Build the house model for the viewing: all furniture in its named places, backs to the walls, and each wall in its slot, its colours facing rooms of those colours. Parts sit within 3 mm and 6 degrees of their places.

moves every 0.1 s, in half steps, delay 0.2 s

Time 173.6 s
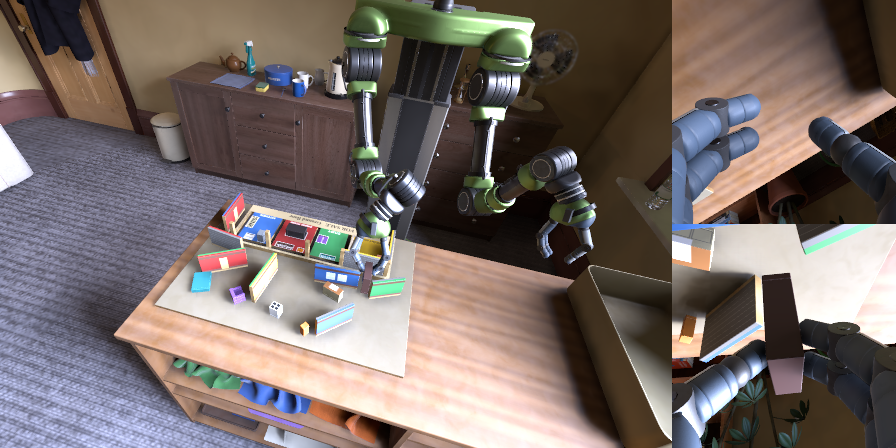C543 R534662384502586449600495494015t500484645i512516647m488516647e538653483 L656639383506594466563470428030t500524645i512477647m488477647e637661464

R486494627498398501500
R486496627500398500500
R487496628500398500500
R487496631502400499500
R488496635500404497500
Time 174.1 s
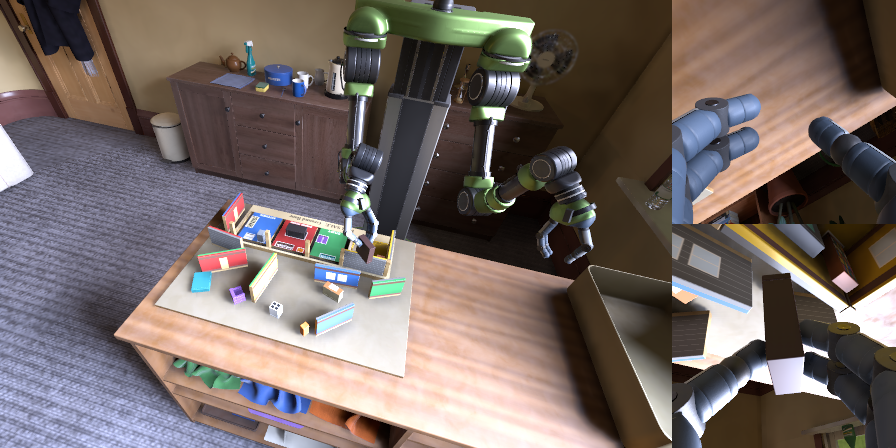C543 R532662410534586462580495560015t500484645i512516647m488516647e528667507 L656639382506594466563470428030t500524645i512477647m488477647e637661464

R488496627502412499500
R491498609500424500500
R493498580500444500500
R497500548500466500500
R498498523502484499500
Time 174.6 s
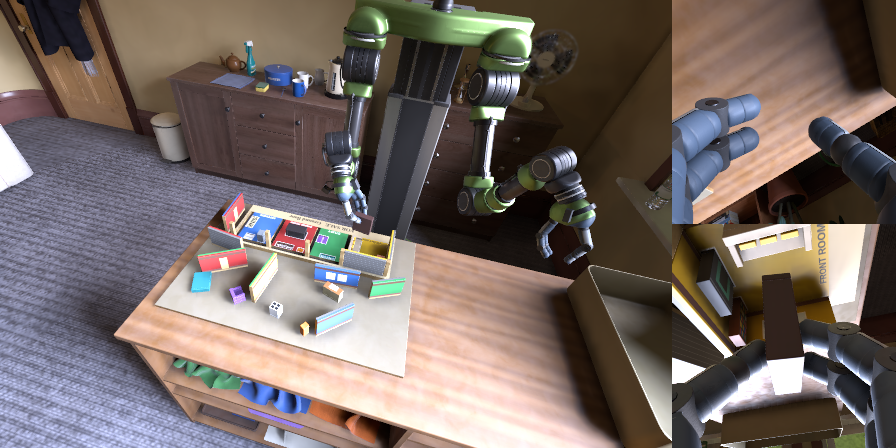C543 R530661435549586489531495595015t500484645i512516647m488516647e522671519 L655639382506594466563470428030t500524645i512477647m488477647e637661464

hold
hold
hold
hold
hold
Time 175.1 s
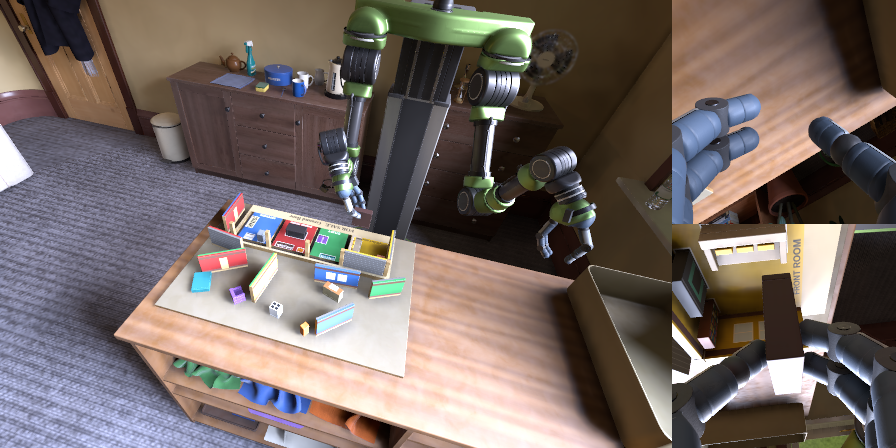C543 R530661439551586494521494598015t500484645i512516647m488516647e521671521 L655639382506594466563470428030t500524645i512477647m488477647e637661464

R500500500
hold
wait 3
B502495500
B507484500
B512471500
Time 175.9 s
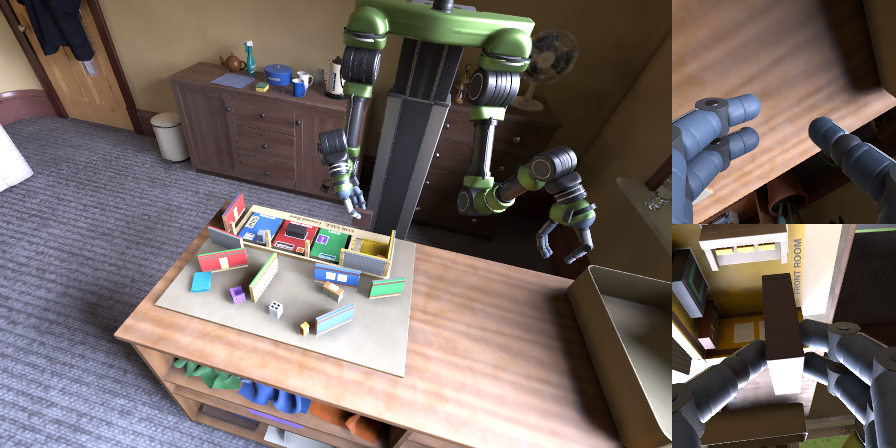C543 R530661439551586494521494598015t500484645i512516647m488516647e521671521 L655639382506594466563470428030t500524645i512477647m488477647e637661464

B517460500
B521451500
B525444500
B526441500
B526440501
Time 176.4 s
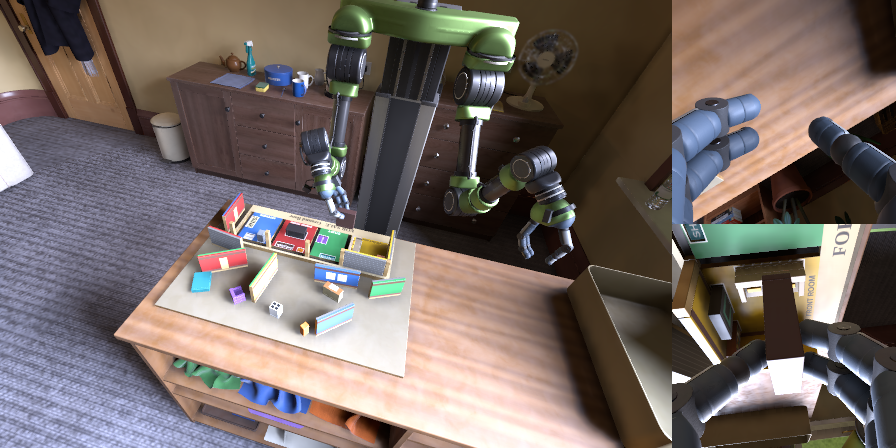C543 R513661437551586494521494598015t500484645i512516647m488516647e504671519 L639639380506594466563470428030t500524645i512477647m488477647e619661462

B525442501
B524446500
B520453500
B516463500
B511474500
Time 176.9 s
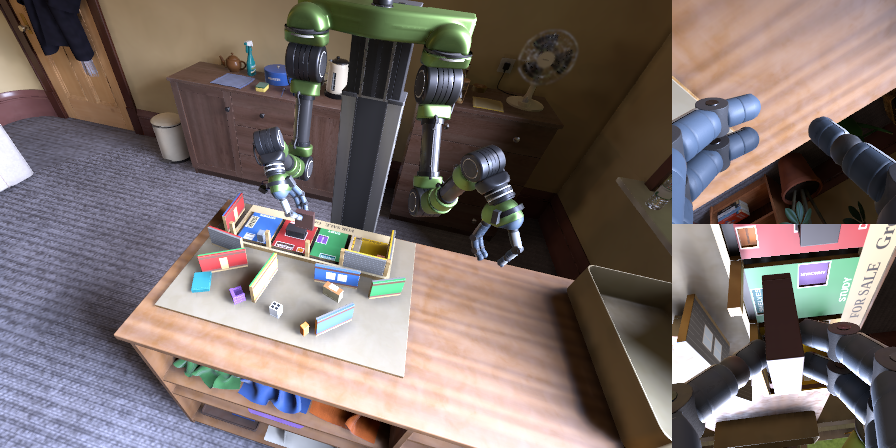C543 R480661432551586495521494598015t500484645i512516647m488516647e472671514 L606639376506594466563470429030t500524645i512477647m488477647e587661458

B506487500
hold
hold
hold
hold
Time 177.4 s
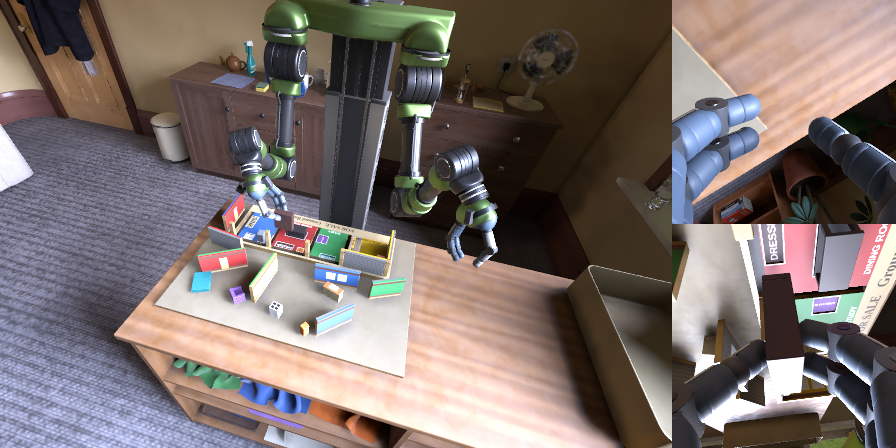C543 R467662431551586495520494598015t500484645i512516647m488516647e459671512 L593639375506594466563470429030t500524645i512477647m488477647e574662456

hold
hold
Rt500510496i500491496m500491496
hold
hold
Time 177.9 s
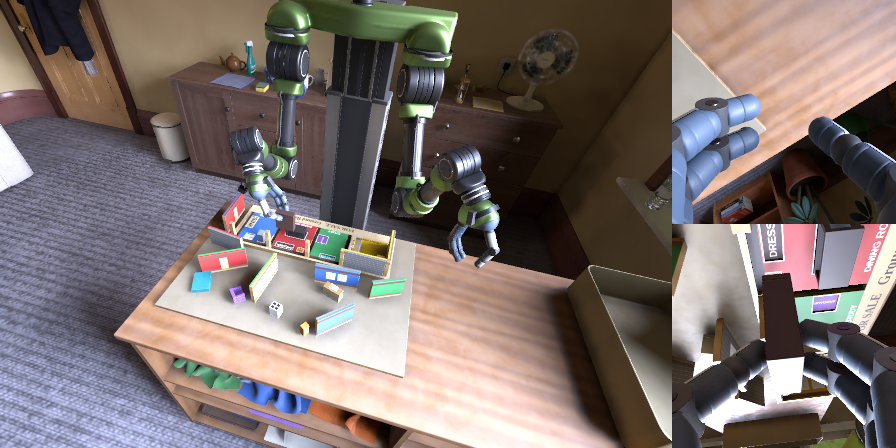C543 R468662430551586495521494598015t500484645i512516647m488516647e459671512 L593639374506594466563470429030t500524645i512477647m488477647e575661456

hold
hold
R495522504
R492548507
R491580508
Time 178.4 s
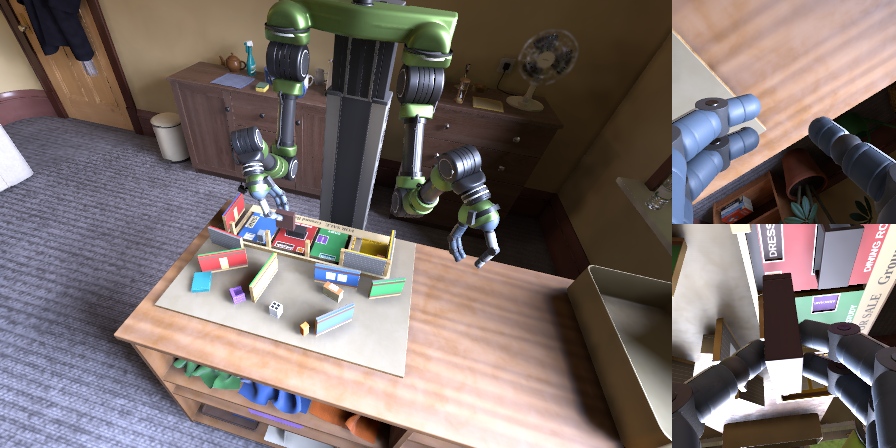C543 R468661431551586495520494598015t500484645i512516646m488516646e459671512 L594639374506594466563470429030t500524645i512477647m488477647e575661456

R491596508498502501500
R492592507
R494578505
R497548503
R498524501
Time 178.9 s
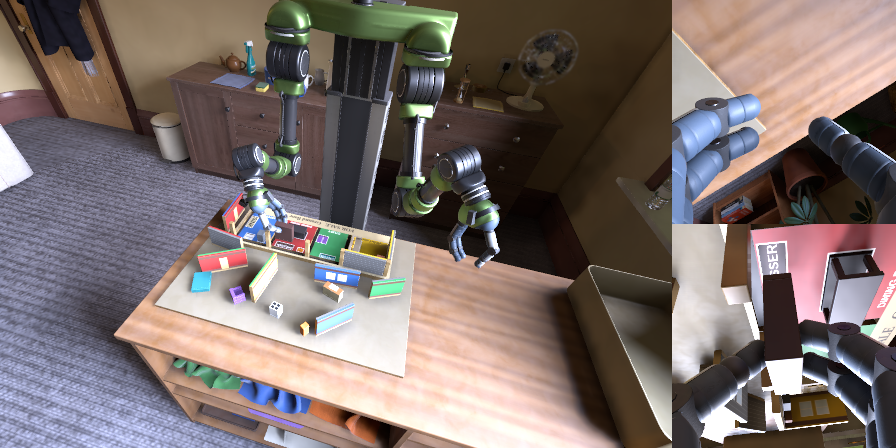C543 R467676431550586494521494598015t500484645i512516646m488516646e462673522 L594639375506594466563470429030t500524645i512477647m488477647e575661456

hold
hold
hold
R500502503496500498500
R500504503493500498500
R500508503
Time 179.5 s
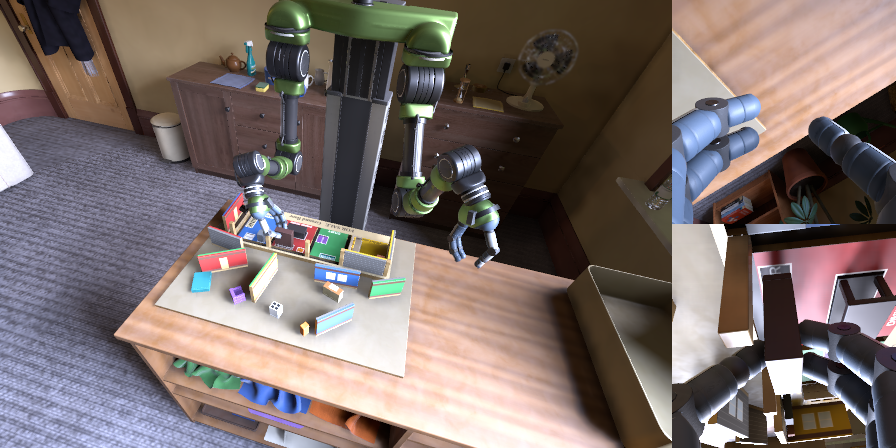C543 R466682431550586494521495598015t500484645i512516646m488516646e463673526 L594639374506594466563470429030t500524645i512477647m488477647e575661456

R500510503
R500514503
R500514503
hold
R498504501
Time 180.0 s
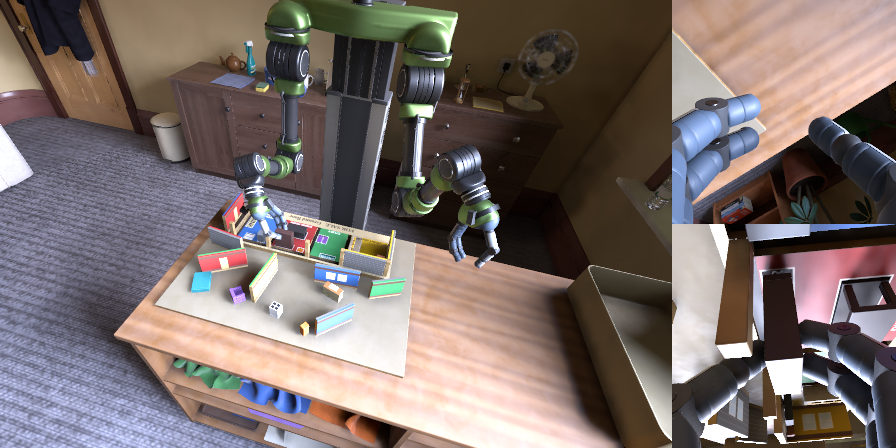C543 R466684431551586491521497598015t500484645i512516646m488516646e463673528 L594639374506594466563470429030t500524645i512477647m488477647e575661456

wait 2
Rt500505499i500496499m500495499
Rt500499500i500499500m500499500
Rt500498500i500501500m500501500
Rt500497500i500503500m500503500
Rt500497500i500504500m500504500
Rt500497500i500504500m500504500
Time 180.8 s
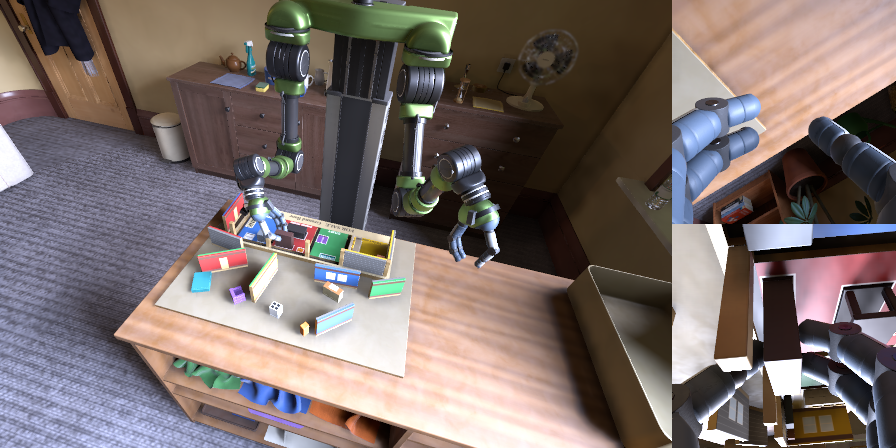C543 R466685431551586491521497598018t500481646i512517646m488517647e463673529 L594639374506594466563470429030t500524645i512477647m488477647e575661456

Rt500497500i500502500
Ri500501500m500502500
Ri500501500
hold
R500486503 L487500501t500499500i500501500m500501500
R500460503 L464506495504500502500
R488428505500506503500t500499500i500502500m500501500 L430512487507500502500
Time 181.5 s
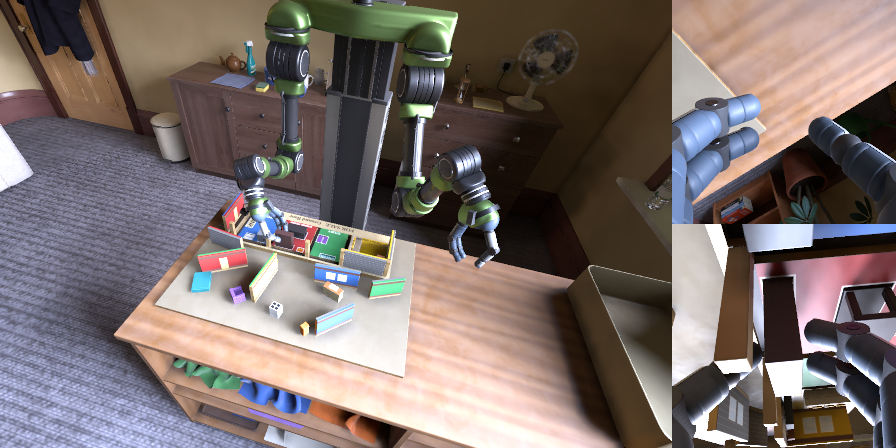C543 R466685431551586491521497598027t500477646i512521646m488521647e463673529 L594639374506594466563470429030t500524645i512477647m488477647e575661456

R465402509501514507500 L397520479513498502500
R429400516503526513500t500499500i500501500m500501500 L373526473514498504500
R391418524506538519500m500501500 L355530470517498504500
R360444531510550523500 L346530470517498504500
R345466535514558528500 L342530468517498504500
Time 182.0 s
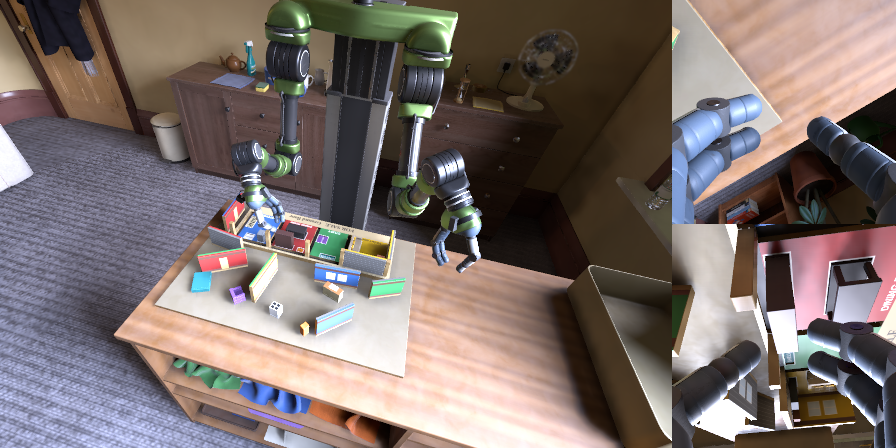C543 R462672432547587488527498596029t500476646i512523646m488522647e461673523 L580642371505596472564475428028t500523645i512478647m488478647e568660454

R337478538518564530500 L342530468517498504500
R336484537521566530500 L342532468515500505500
R335486535522568528500 L342532468517500507500
R335486533525568529500 L342532468517500507500
R336488534527564525500 L344532467517498507500
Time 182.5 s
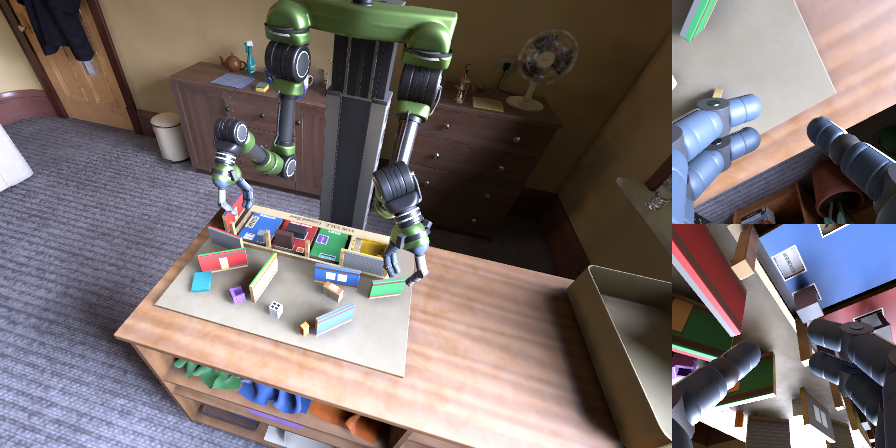C543 R431664438525595483562498578029t500476646i512523646m488523647e456671516 L548649365503599483566486426028t500523645i512478647m488478647e554655448

R340488533527560522500 L344532467518498505500
R356488530526552517500 L345536468515498505500
R379490526522544513500 L346540470515498505500
R415492518516532510500 L360556473514498507500
R452496512 L384574476512500505500
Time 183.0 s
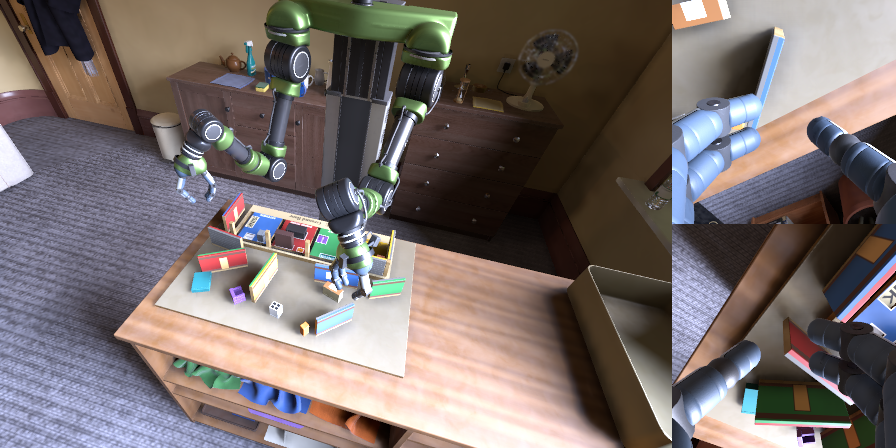C543 R399662445505600493590499544029t500476646i512523646m488523647e446668506 L516656358499600496567497426028t500523645i512478647m488478647e539643440

L420584485
L458582491504500505500
L485564498
R503498500
L503516500
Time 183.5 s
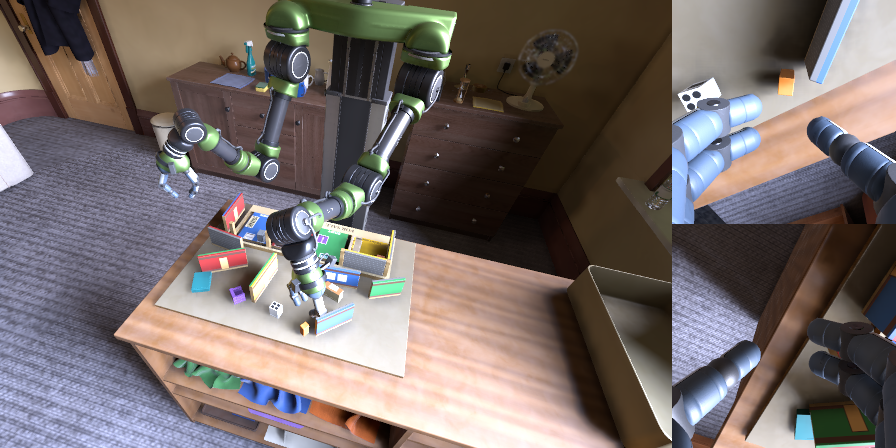C543 R387661447500600500595500531029t500476646i512523646m488523647e442665502 L494670353498600504567505426028t500523645i512478647m488478647e529632436

hold
hold
hold
hold
hold
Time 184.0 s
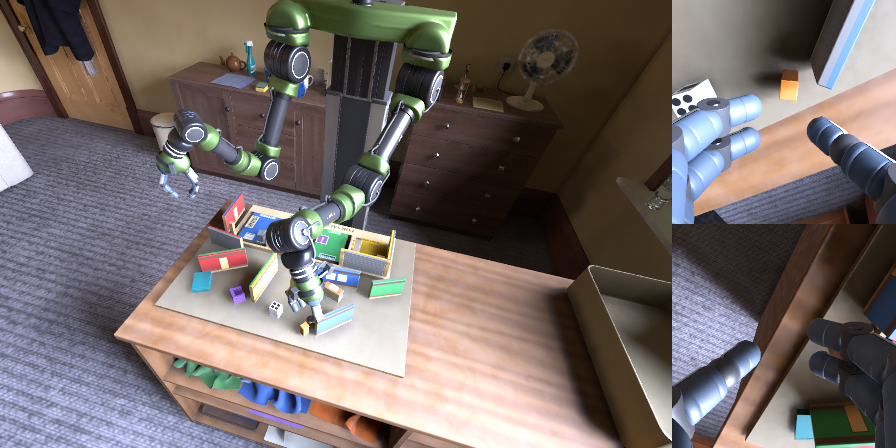C543 R387661447500600500595500531029t500476646i512523646m488523647e442665502 L493675353496600504567505426028t500523645i512478647m488478647e529633436

L504498502
R504496502
L505498503
L504498502
R503498500
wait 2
L503522503500498500500
L503546503500496500500
L504574505500494500500
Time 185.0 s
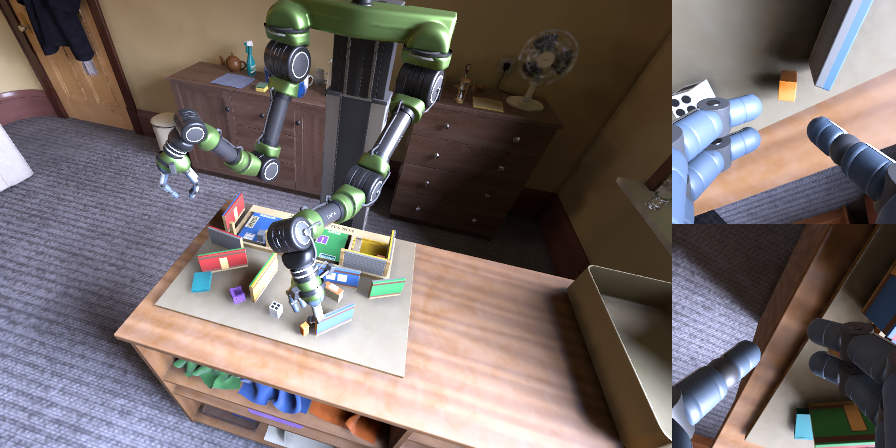C543 R388661447500600500595500531029t500476646i512523646m488523647e442665502 L494675353496600504567505426028t500523645i512478647m488478647e530633436

L504588502500494500500
L504584502
L503568503
L503542503
hold
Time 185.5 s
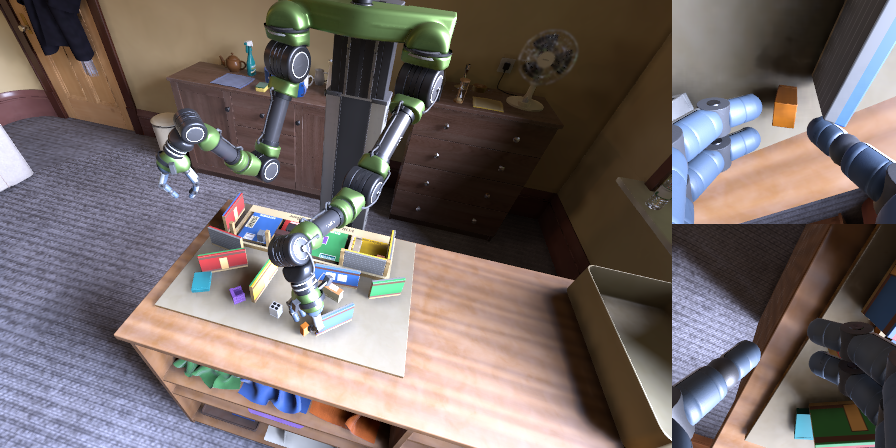C543 R388661447500600500595500531029t500476646i512523646m488523647e442665502 L494688353496600504570505429028t500523645i512478647m488478647e530634437

hold
Lt500496500i500505500m500505500
Li500506500
Lt500495500i500506500m500506500
Lt500496500i500506500m500506500
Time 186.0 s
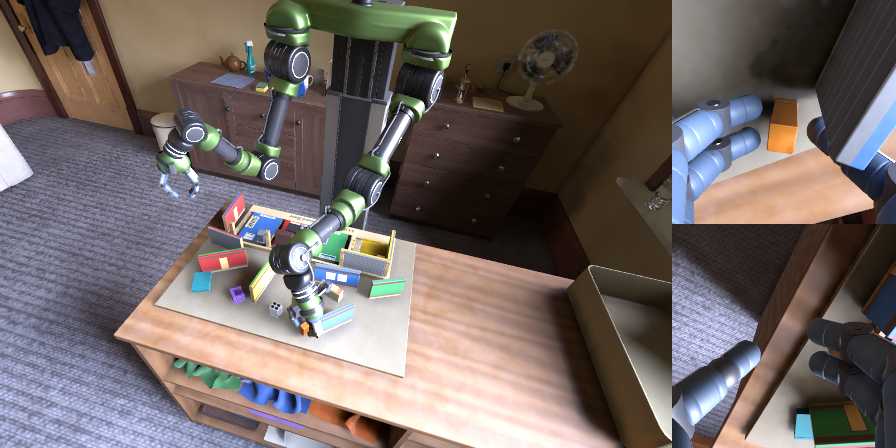C543 R388661447500600500595500531029t500476646i512523646m488523647e442665502 L494694353496600504570505429027t500523645i512479647m488479647e530635437

Lt500496500i500506500m500506500
Lt500496501i500506500m500506500
Lt500498500i500506499m500506499
Lt500498499i500503499m500502499
Lt500493497i500505498m500504498
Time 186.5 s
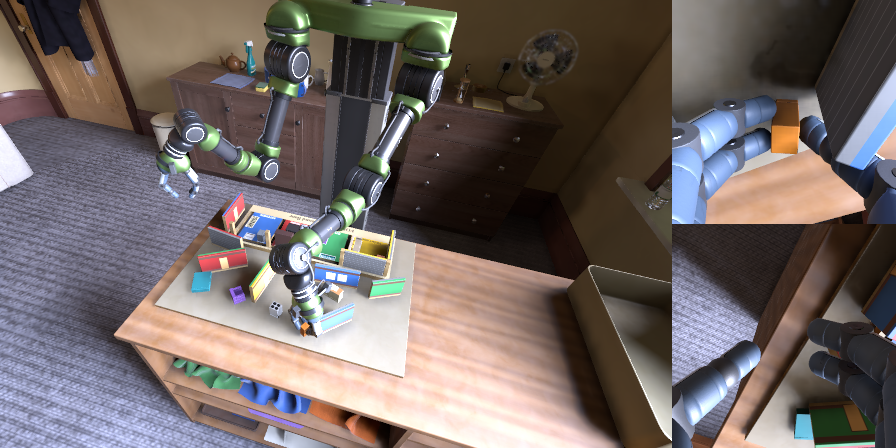C543 R388661447500600500595500531029t500476646i512523646m488523647e442665502 L494694353496600504570505429013t500517646i512487647m488487647e530635437

Lt500489495i500507497m500507497
L501496502t500489495i500508496
L501486502m500510496
L501476502i500503499m500511496
L501464502t500493498
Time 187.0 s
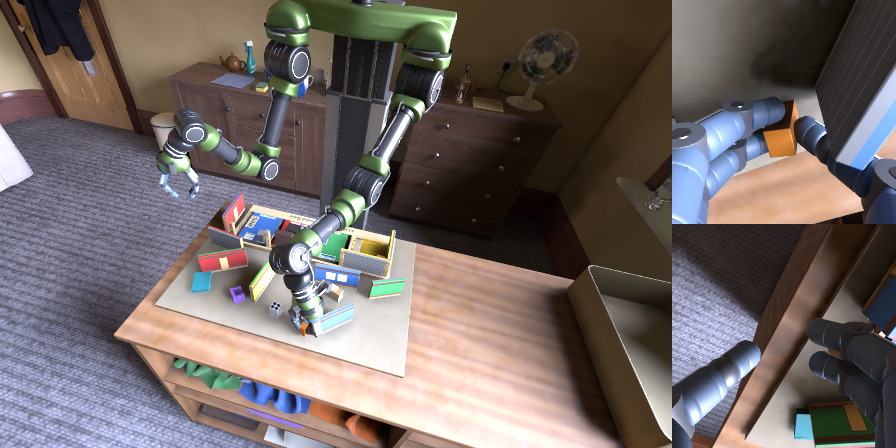C543 R388661447500600500595500531029t500476646i512523646m488523647e442665502 L494694353496600504570505429007t500513644i512492645m488487647e530635437

L503460503
L503468503
hold
hold
hold
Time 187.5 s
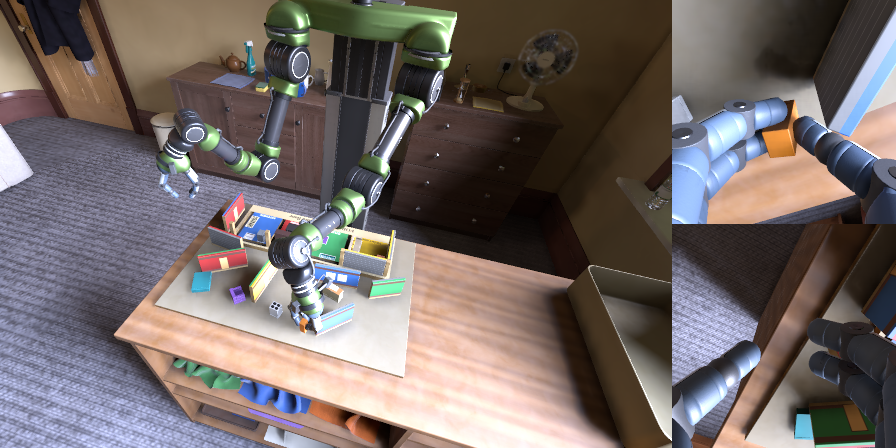C543 R388661447500600500595500531029t500476646i512523646m488523647e442665502 L494688353496600504570505429006t500513644i512493645m488487647e530635437

hold
L501472502
L501444507500504500500t500492497m500512495
L498416534500518500500
L494406569501534502500
L489418613501554502500
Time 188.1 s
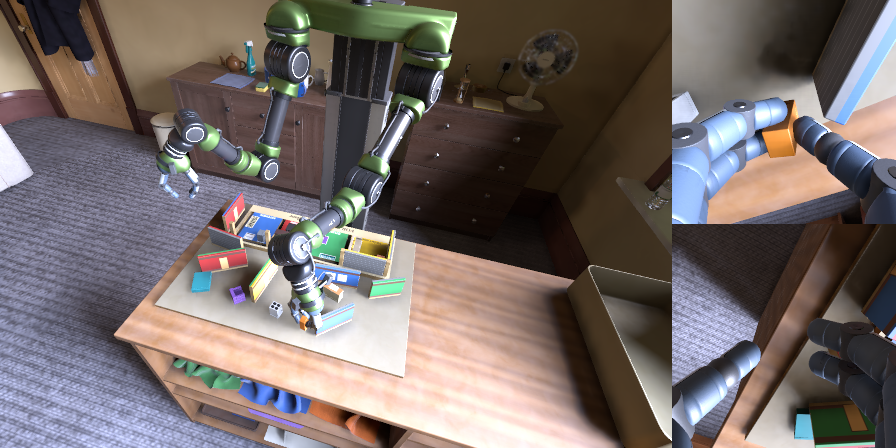C543 R388661447500600500595500531029t500476646i512523646m488523647e442665502 L494684353496600504570505428006t500513644i512493645m488487647e530635437

L486436642503568503500
L485458662504582502500
L483468669504590502500
L481474670504596502500i500501500
L481476670506596500500
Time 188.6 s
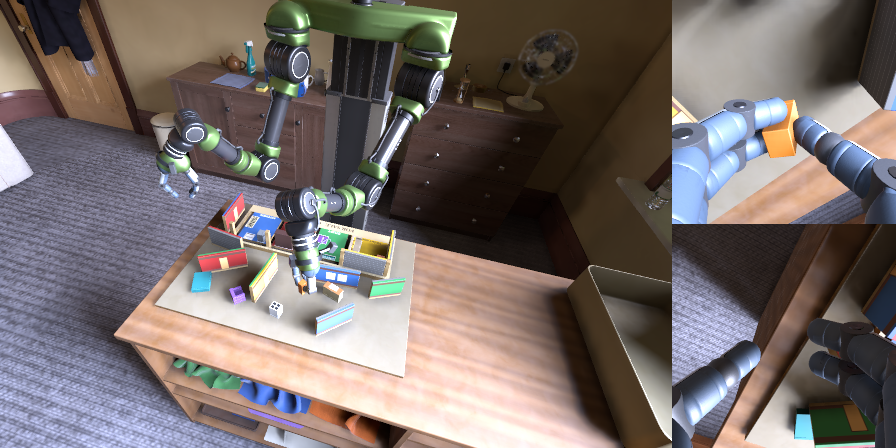C543 R388661447500600500595500531029t500476646i512523646m488523647e442665502 L491669374496600506540507409006t500513644i512493645m488487647e533648450

L481480670506594500500
L481490670506590500500
L482518659506582500500
L483554639506570500500
L491592596506548500500
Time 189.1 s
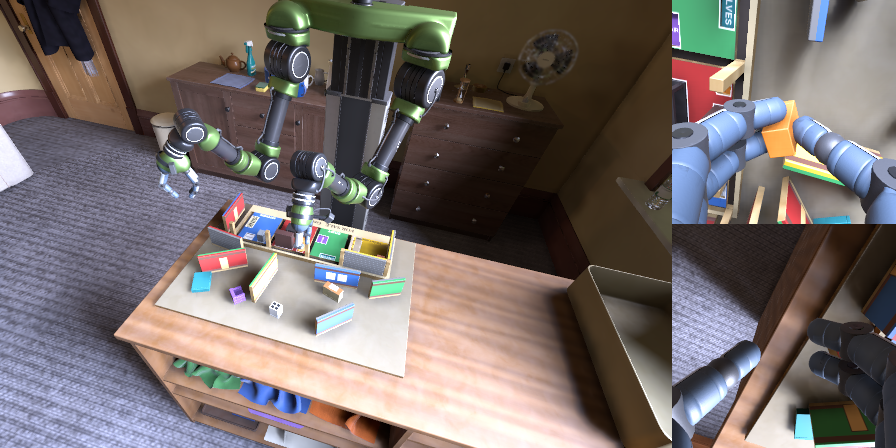C543 R388661447500600500595500531029t500476646i512523646m488523647e442665502 L487665408501600509477509403006t500513644i512493646m488487647e538661468

L496616554
L501612520503510500500
L502592506
L501558502
L501528502m500513494
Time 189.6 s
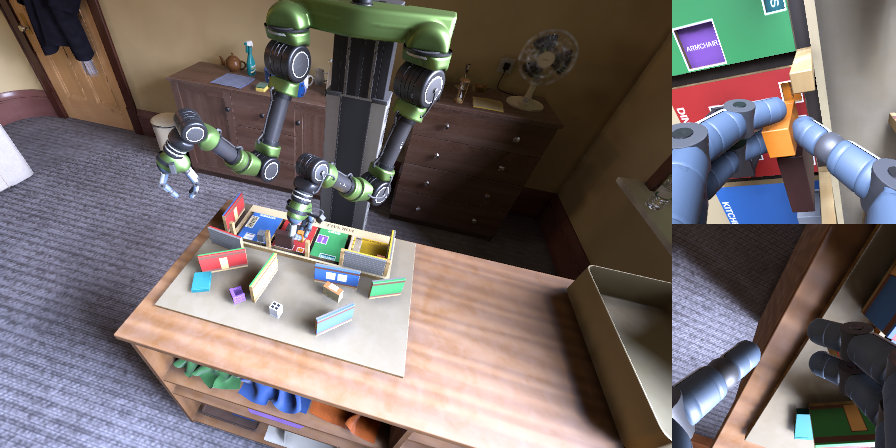C543 R388661447500600500595500531029t500476646i512523646m488523647e442665502 L485681426504599511448511416006t500513644i512493646m488487647e548668482

hold
hold
hold
L503502500498500501500
L501506502497502503500
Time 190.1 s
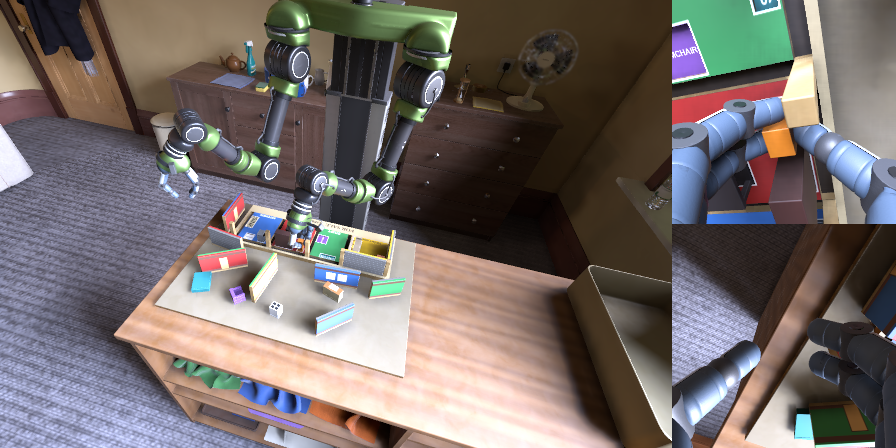C543 R388661447500600500595500531029t500476646i512523646m488523647e442665502 L485688426504599511447512416006t500513644i512493646m488488646e551669485

L501508502
L501510502498502504500
L501512502
L503512500
L503510500
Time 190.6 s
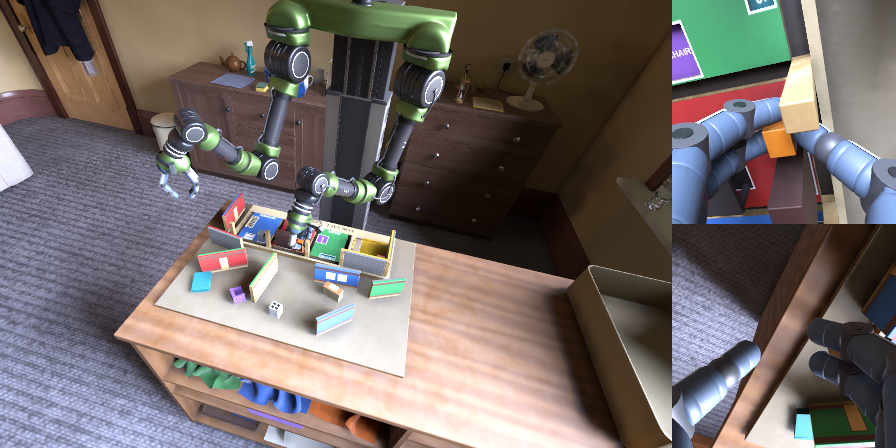C543 R388661447500600500595500531029t500476646i512523646m488523647e442665502 L485690426503599510446510416006t500513644i512493646m488488646e552670486

hold
hold
hold
L503492503
L504482502
hold
